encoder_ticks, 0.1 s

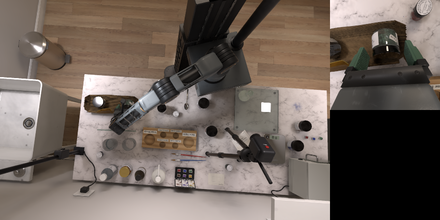R joints 72 75 50 -29 81 -48, 140 -538 70, -57 21 -80, 25 97 7, 88. Torso joints 537. Base. Camera 312 -336 1175, -10 2 -100, 23 97 0
2868,2904,2620,1721,2967,1507,88,537,0,0,2048

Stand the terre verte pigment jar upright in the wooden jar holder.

2870,2914,2625,1719,2952,1513,88,537,0,0,2048
